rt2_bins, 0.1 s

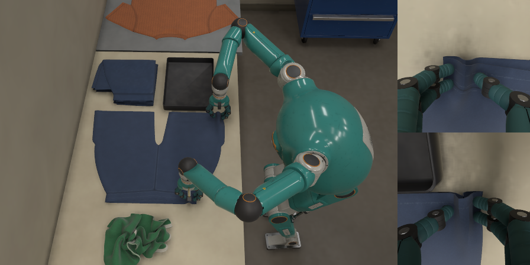R 405 -194 18, 0 0 -100, -100 0 0, 25, tips 0 -22 145, 12 20 146, -12 20 146. L 533 230 19, -1 0 -100, 100 -1 -1, 26, tips 0 22 146, 12 -21 147, -12 -21 147. Base. Camera 491 1074 1651, 0 -58 -81, -100 0 0

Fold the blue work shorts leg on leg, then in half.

0 129 128 128 128 128 128 220 128 128 128 128 127 128 128 127 128 129 128 128 128 128 128 221 128 127 128 128 129 128 128 129 128 128 128 128
